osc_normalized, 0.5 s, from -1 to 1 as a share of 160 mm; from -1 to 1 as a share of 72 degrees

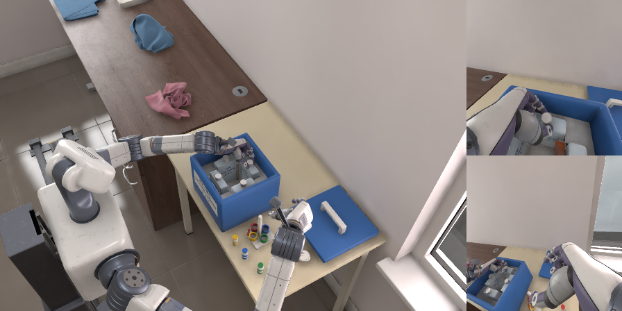R 550 -225 422, -1 74 -67, 100 1 0, 46, tips 15 4 125, 15 86 126, 6 44 74, -10 40 66, -21 39 60. L 653 136 175, 30 -49 -82, -85 -53 0, 12, tips 15 -29 124, 15 -67 125, 7 -45 63, -11 -43 56, -22 -42 51. Base. Camera 62 -807 1557, 31 56 -77, 87 -49 -1

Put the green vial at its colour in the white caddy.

[-0.103, 0.188, -0.643, -0.066, -0.006, 0.186, 0.65, 0.000, 0.113, -0.011, 0.006, -0.113, -0.017, 0.000, 0.000, -0.012, 0.001, 0.005, -0.011, 0.000, -0.001, -0.013, -0.129, -0.007, 0.403, -0.062, -0.034, -0.010, 0.59, 0.005, 0.027, 0.001, -0.001, -0.012, 0.000, -0.001, 0.010, 0.069, 0.002, 0.016, 0.057, 0.002, 0.013, 0.047, 0.000, 0.000, 0.000]
